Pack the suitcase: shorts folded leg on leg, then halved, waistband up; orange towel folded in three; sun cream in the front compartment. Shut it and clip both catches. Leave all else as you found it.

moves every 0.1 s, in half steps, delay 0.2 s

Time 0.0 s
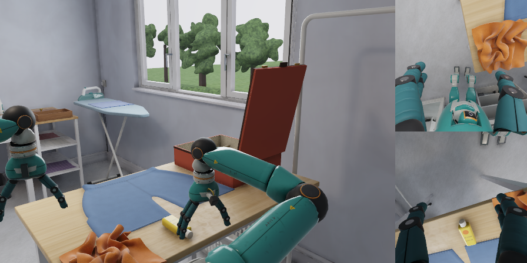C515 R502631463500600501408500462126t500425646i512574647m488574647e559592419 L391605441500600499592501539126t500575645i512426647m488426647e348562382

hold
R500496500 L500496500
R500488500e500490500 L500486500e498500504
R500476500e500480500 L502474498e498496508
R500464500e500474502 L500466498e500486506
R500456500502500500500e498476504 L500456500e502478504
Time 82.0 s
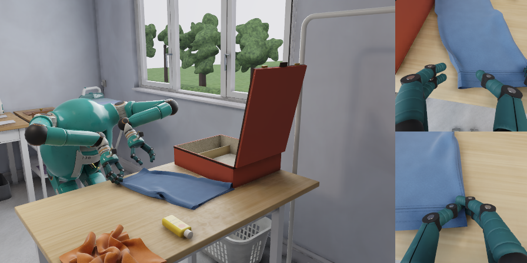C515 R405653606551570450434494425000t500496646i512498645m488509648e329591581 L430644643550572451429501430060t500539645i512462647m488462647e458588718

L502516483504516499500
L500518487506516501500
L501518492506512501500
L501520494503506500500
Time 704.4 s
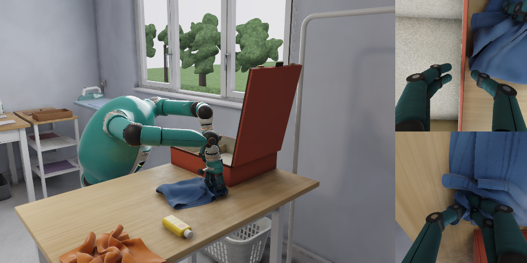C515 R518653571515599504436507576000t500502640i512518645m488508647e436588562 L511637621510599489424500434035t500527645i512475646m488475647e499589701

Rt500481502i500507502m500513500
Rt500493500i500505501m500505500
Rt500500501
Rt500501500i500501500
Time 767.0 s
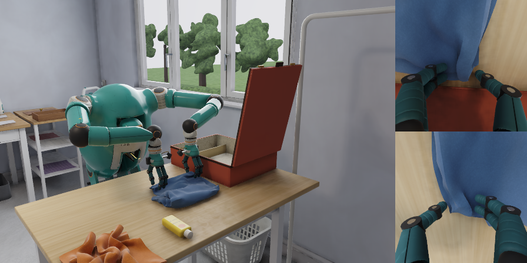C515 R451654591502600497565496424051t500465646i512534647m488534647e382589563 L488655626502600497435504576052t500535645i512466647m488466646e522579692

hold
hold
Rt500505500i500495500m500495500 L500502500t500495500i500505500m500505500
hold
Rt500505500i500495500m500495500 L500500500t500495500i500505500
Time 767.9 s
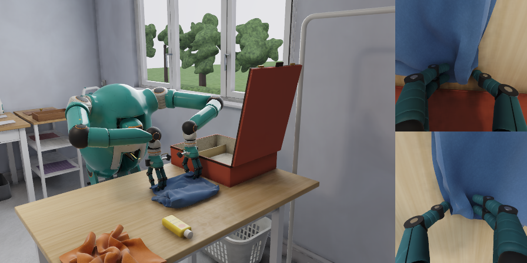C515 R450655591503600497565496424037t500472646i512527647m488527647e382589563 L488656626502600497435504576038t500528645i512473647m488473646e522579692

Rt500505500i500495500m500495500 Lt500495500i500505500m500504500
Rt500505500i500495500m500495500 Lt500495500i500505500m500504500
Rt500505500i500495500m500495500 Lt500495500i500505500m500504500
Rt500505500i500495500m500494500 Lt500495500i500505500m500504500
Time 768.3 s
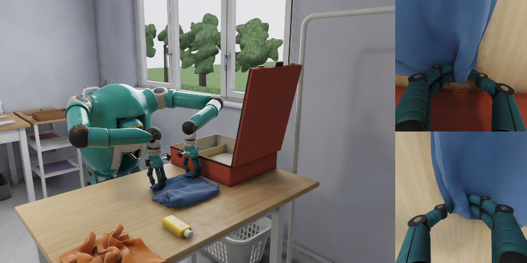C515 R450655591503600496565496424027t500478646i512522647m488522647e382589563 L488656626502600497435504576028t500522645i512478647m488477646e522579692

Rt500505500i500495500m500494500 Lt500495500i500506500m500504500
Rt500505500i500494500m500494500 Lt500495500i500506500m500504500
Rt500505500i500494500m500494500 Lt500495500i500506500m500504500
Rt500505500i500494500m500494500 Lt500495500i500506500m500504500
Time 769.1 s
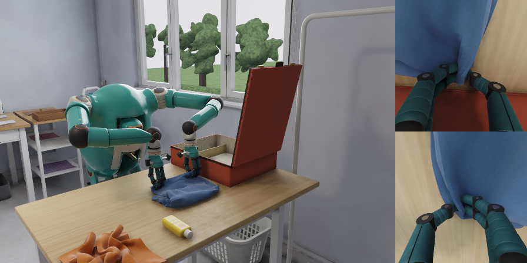C515 R450655591503600497565496424002t500490646i512508647m488510648e382589563 L488656626502600497435504576005t500510646i512490647m488486646e522579692

Rt500506499i500493499m500492498 Lt500494499m500505500
Rt500505499m500493499 Lt500493499i500507499m500505500
Rt500513494i500488495m500489495 Lt500498499i500504499m500506500
Rt500524487i500480490m500481490 Lm500507499
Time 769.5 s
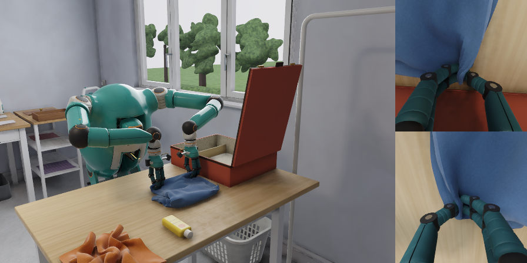C515 R450655591503600496565496424000t500492647i512506649m488506648e382589563 L488656626502600497435504576001t500508647i512491648m488489647e522579692

Rt500531480i500474485m500475485 Lm500508499
Li500503498m500508499
Lm500508498
Lt500486494i500512495m500510495
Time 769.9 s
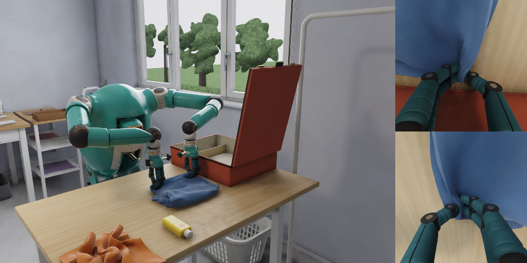C515 R450655591503600496565496424000t500493646i512506648m488505648e382589563 L488655626502600497435504576001t500510647i512492648m488492648e522579692

Lt500476487i500520491m500518490
Lt500468480i500526486m500524486
hold
hold
Li500524487
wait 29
R503490497 L503490497
R505478494 L504476495
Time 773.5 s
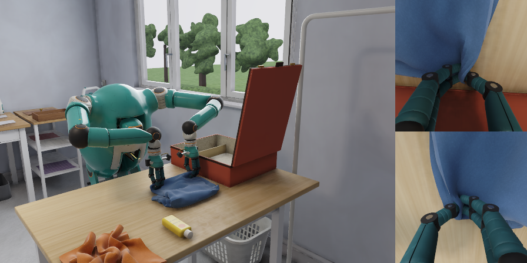C515 R450654591503600496565496424000t500494646i512505648m488505647e381589563 L488656626502600497435504576000t500509646i512494647m488494647e522579692

R509466489 L508462491m500523487
R510460488 L512452486
R514458483 L514450483
R516460482498500499500 L516454482500500497500
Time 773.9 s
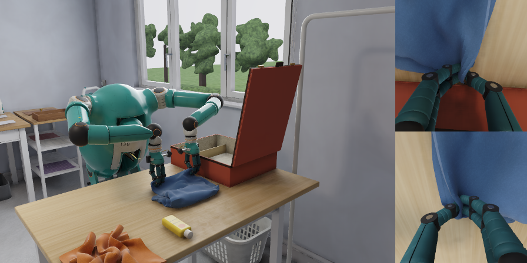C515 R453647589503600497565496424000t500494646i512505648m488505647e382585562 L490647623502600497435504576000t500509646i512494647m488494647e522576691

R515462479497500497500 L517456477497500497500
R515466479497500497500 L515460479497500497500
R512482486 L510476488
L504492495498500499500
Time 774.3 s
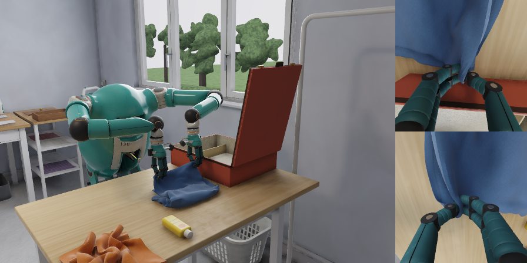C515 R456639584504600495565493424000t500494646i512505648m488505647e383581562 L494638619504600495435507576000t500508646i512494647m488494647e521571690

R500500500
L500500500
hold
hold
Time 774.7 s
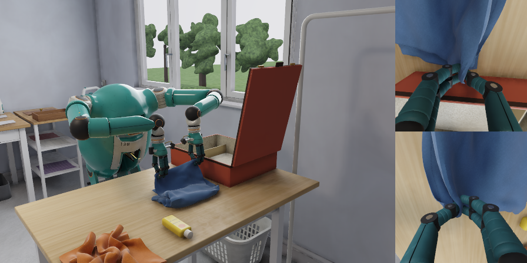C515 R456639584504600495565493424000t500494646i512505648m488505647e384580562 L494637619505600495435507576000t500508646i512494647m488494647e521571690

hold
R505494494498500499500 L505492494e498488496
R510484488 L510482488498500499500
R517476480497500497500 L517474480497500497500
R521474476 L522470474497500497500
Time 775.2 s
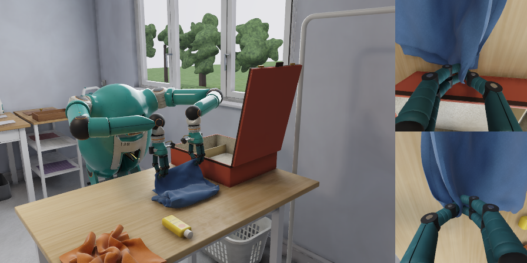C515 R457637583505600494565492424000t500494646i512505648m488505647e384579562 L495635617505600494435508575000t500508646i512494647m488494647e521569689

R522474474497500497500 L525472471497500497500
R522478474495500496500 L523474470497500497500
R523482473495500496500 L523478470497500497500
R523484470497500497500 L524482468495500496500
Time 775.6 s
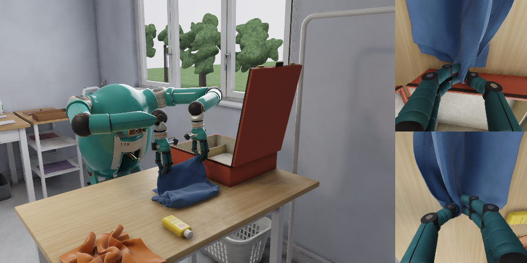C515 R462632577507599492565489425000t500494646i512505648m488505647e386576563 L500629611507599492435511575000t500508646i512494647m488494647e520566687

R523490470497500497500 L527490468
R524496468497500497500 L527494465497500497500
R528500464 L530500462
R531502461 L532502459
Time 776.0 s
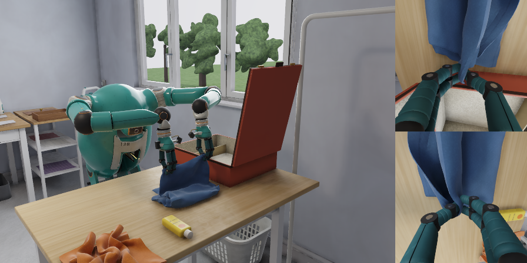C515 R467629571509599490565486425000t500494646i512505648m488505647e389575564 L506627604509599490435513575000t500508646i512494647m488494647e518566683

R531504461 L534504458
R531506461498500499500 L534506458
R526508467 L528508464
R519510474 L521510473
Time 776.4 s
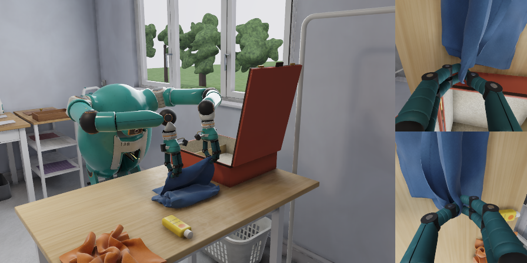C515 R474630562509599489565486425000t500494646i512505648m488505647e394575567 L513628595509599490435513575000t500508646i512494647m488494647e515568675

R510514485 L512516486
R504520498 L504526498
R498530506 L500538506
R495536512 L495548509
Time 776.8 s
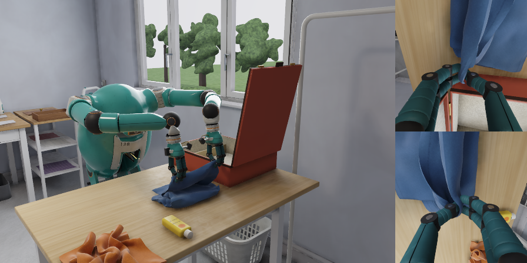C515 R477633558509599489565486425000t500494646i512505648m488505647e397577568 L516632591509599490435514575000t500508646i512494647m488494647e513570672

R492536512 L492546512
R493532515502500501500 L493540515
R487528518503500503500 L487532521502500501500
R484522525503500503500 L482528527503500503500
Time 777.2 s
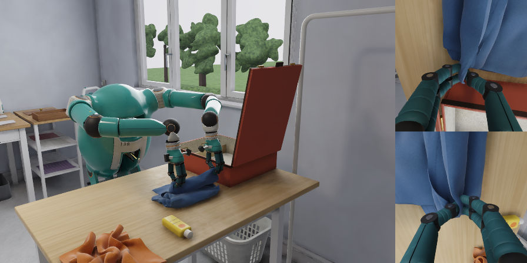C515 R475641561509599489565486425000t500494646i512505648m488505647e396581568 L515641593509599489435514575000t500508646i512494647m488494647e514575674

R478518529503500503500 L477524530503500503500
R476520532503500503500 L473522535505500504500
R476518532503500503500 L473520535505500504500
R477516533503500503500 L473520535
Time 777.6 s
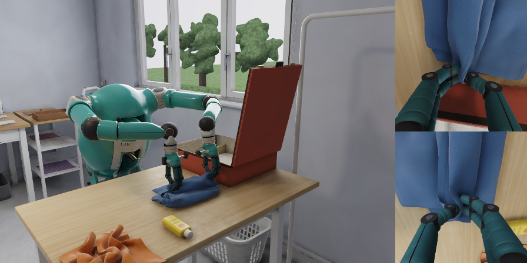C515 R470646568507599492565489425000t500494646i512505648m488505647e393583567 L509647601507599492435510575000t500508646i512494647m488494647e516577678

R476518532505500504500 L473518535503500503500
R476518532505500504500 L474516533505500504500
R476516532503500503500 L474516533505500504500
R476516532503500503500 L473516532
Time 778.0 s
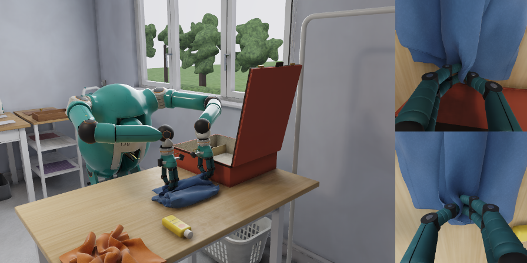C515 R466649574505600494565492424000t500494646i512505648m488505647e390585565 L504651608505600494435508575000t500508646i512494647m488494647e518578683

R478514529503500503500 L475514529503500503500e505498512
R481512526503500503500 L479510524503500503500
R484508518 L484506518
R490506512502500501500 L488504514502500501500
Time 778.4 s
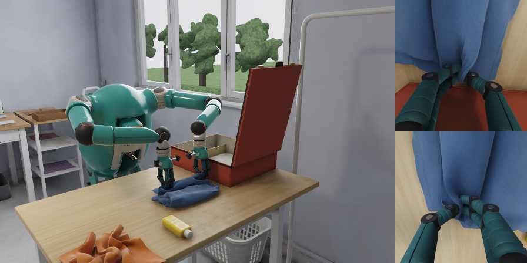C515 R461652581504600496565494424000t500494646i512505648m488505647e387587565 L499653614504600496435505575000t500508646i512494647m488494647e520578686

R495504506 L494502508
hold
R500500500
hold
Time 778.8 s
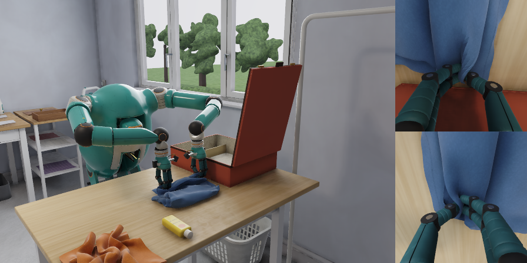C515 R459653582503600496565495424000t500494646i512505648m488505647e386588564 L497654616503600497435504575000t500508646i512494647m488494647e520579687

Rt500528482i500475486m500477487 Lt500470481
R500498500t500519488i500484490m500486491 Lt500480488i500515492m500514492
Rt500499496i500503496m500504497 L500498500t500500496i500497497m500496497
R500496500t500484499i500516498m500517499 Lt500514499i500485499m500485499
Rt500481501i500518500m500518500 L500496500t500516500i500483500m500483500
R500498500t500484502m500516501 Lt500515501i500485501m500485501
R500498500t500494501i500507501m500507501 L500496500t500506501i500493501m500493501
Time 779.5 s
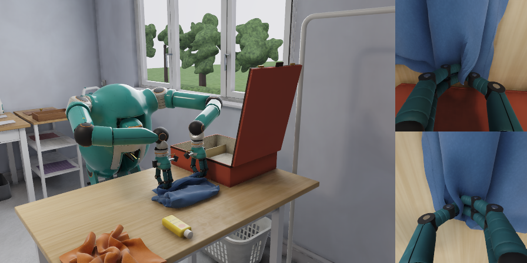C515 R459653582503600496565495424010t500486644i512513645m488513646e386588564 L497654616503600497435504575012t500515645i512486646m488486645e520578687

R500496500i500502500m500502500 Lt500501500i500499500m500498500
L501496498m500501500
R500498500 Lm500501500
R500498500 L500498500
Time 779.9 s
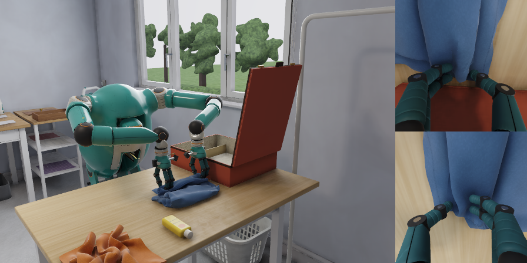C515 R459652583503600496565495424030t500476646i512523646m488523646e386587564 L497653616503600497435504575031t500525645i512477647m488476646e520578687

hold
hold
hold
R497492503t500491500i500509500m500509500 L496492502t500509500i500491500m500491500
R495486506t500487500i500513500m500513500 L492484506t500513500i500487500m500487500
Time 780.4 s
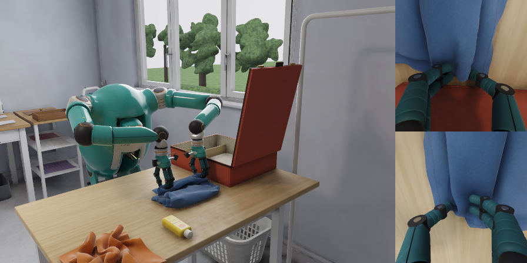C515 R459652583503600496565495424030t500476646i512523646m488523646e386587564 L497653616503600497435504575030t500524645i512477646m488477646e520578687

R492482509 L491482508
R492484509 L492484509
R492482509 L491484508
R494482508 L492484506
